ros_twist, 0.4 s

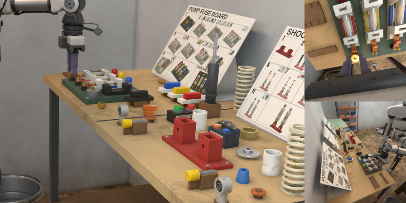R 599 -41 825, 0 0 -100, -56 -83 0, 24. Base. Camera -728 -1085 1208, 84 46 -28, 50 -87 6

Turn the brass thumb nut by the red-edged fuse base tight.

twist: {linear: {x: 0.000, y: 0.000, z: 0.000}, angular: {x: -0.02, y: 0.00, z: -0.88}}
gripper: {position: 0.039}
cmd_vel: {linear: {x: 0.000, y: 0.000}, angular: {z: 0.000}}
